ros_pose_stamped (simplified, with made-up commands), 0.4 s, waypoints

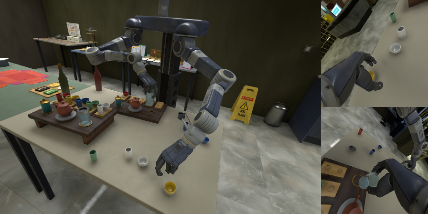R 228 103 171, 0 0 -100, -12 99 0, 43, tips 15 16 124, 24 74 125, 6 74 126, -10 43 56, -22 42 51. L 519 475 72, -1 -1 -100, -91 41 0, 62, tips 15 -8 124, 24 -85 126, 6 -85 126, -10 -40 66, -22 -39 59. Base. Camera 863 653 560, -71 -51 -49, -62 78 9
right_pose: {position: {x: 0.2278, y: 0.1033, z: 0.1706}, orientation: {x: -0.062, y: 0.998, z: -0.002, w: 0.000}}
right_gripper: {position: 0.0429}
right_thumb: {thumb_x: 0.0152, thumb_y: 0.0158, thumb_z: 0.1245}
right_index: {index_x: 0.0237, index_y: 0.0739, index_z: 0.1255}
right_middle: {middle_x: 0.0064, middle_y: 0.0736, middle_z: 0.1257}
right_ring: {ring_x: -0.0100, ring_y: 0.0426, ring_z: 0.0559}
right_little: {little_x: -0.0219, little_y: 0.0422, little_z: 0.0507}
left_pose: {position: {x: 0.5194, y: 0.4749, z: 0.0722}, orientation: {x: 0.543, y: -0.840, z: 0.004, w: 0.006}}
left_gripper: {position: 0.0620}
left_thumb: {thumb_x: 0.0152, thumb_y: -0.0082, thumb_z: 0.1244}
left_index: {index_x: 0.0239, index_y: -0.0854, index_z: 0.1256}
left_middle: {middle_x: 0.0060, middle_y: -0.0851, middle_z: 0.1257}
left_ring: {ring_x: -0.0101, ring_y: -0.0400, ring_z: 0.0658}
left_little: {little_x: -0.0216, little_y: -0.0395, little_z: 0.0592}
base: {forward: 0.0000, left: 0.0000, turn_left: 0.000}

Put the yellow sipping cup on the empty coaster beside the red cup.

right_pose: {position: {x: 0.2133, y: 0.1187, z: 0.1122}, orientation: {x: -0.128, y: 0.992, z: -0.001, w: 0.001}}
right_gripper: {position: 0.0278}
right_thumb: {thumb_x: 0.0161, thumb_y: 0.0311, thumb_z: 0.1224}
right_index: {index_x: 0.0226, index_y: 0.0656, index_z: 0.1235}
right_middle: {middle_x: 0.0063, middle_y: 0.0664, middle_z: 0.1231}
right_ring: {ring_x: -0.0105, ring_y: 0.0421, ring_z: 0.0566}
right_little: {little_x: -0.0216, little_y: 0.0422, little_z: 0.0505}
left_pose: {position: {x: 0.5558, y: 0.5139, z: 0.0599}, orientation: {x: 0.607, y: -0.795, z: 0.000, w: 0.000}}
left_gripper: {position: 0.0622}
left_thumb: {thumb_x: 0.0153, thumb_y: -0.0083, thumb_z: 0.1244}
left_index: {index_x: 0.0238, index_y: -0.0856, index_z: 0.1256}
left_middle: {middle_x: 0.0060, middle_y: -0.0850, middle_z: 0.1257}
left_ring: {ring_x: -0.0101, ring_y: -0.0399, ring_z: 0.0654}
left_little: {little_x: -0.0218, little_y: -0.0397, little_z: 0.0587}
base: {forward: -0.0001, left: 0.0000, turn_left: 0.000}
